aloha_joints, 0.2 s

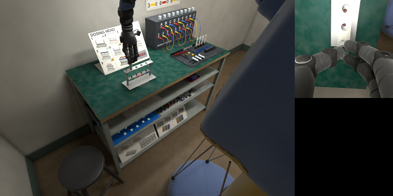R joints 120 10 -122 103 -59 23 5, 724 59 994, 0 -1 -100, -100 7 0, 0, tips 0 -11 176, 15 9 178, -15 10 178. Torso joints 672. Base. Camera 26 554 1474, 54 -49 -68, -67 -74 -1
[2.094, 0.171, -2.132, 1.792, -1.022, 0.400, 0.085, 0.00, 0.000, -0.011, 0.176, 0.015, 0.009, 0.178, -0.015, 0.010, 0.178, 0.672, 0.000, 0.000, 0.000]

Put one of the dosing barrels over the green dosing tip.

[2.094, 0.174, -2.132, 1.794, -1.022, 0.400, 0.085, 0.00, 0.000, -0.005, 0.174, 0.015, 0.006, 0.176, -0.015, 0.006, 0.177, 0.672, 0.000, 0.000, -0.001]
